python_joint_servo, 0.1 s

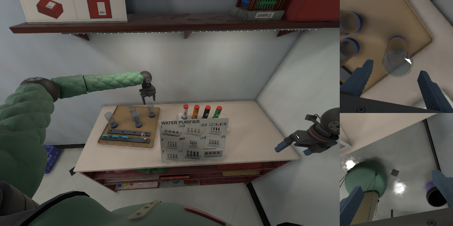R joints 101 99 -112 137 -100 84 -141, 437 -501 316, 0 0 -100, 0 -100 0, 110. L joints 77 44 -94 91 80 -77 87, 830 254 181, 0 0 -100, 63 -78 0, 72. Torso joints 861. Base. Head 7 47. Camera 141 6 819, 67 8 -74, 12 -99 0
right.servo_j([1.770, 1.734, -1.957, 2.400, -1.737, 1.463, -2.460])
right.gripper.move(0.110)
left.servo_j([1.339, 0.774, -1.639, 1.590, 1.395, -1.337, 1.520])
left.gripper.move(0.072)
torso.move(0.861)
base.move(0.000, 0.000, 0.000)
head.move(0.119, 0.821)

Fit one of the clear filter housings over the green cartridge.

right.servo_j([1.770, 1.732, -1.958, 2.399, -1.737, 1.462, -2.459])
left.servo_j([1.330, 0.764, -1.657, 1.572, 1.390, -1.313, 1.517])
